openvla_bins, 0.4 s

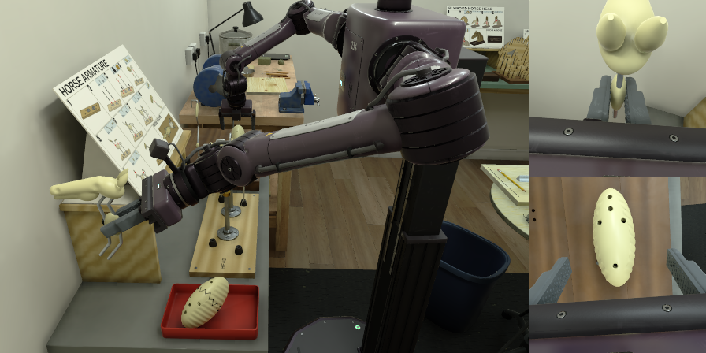R -104 -195 1567, -1 60 80, 100 2 0, 106. L -262 83 685, -89 46 0, -25 -47 84, 14. Base. Camera 705, 2 -87 -49

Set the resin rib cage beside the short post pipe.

126 140 147 128 128 128 202 128 128 128 128 128 128 0 128 128 128
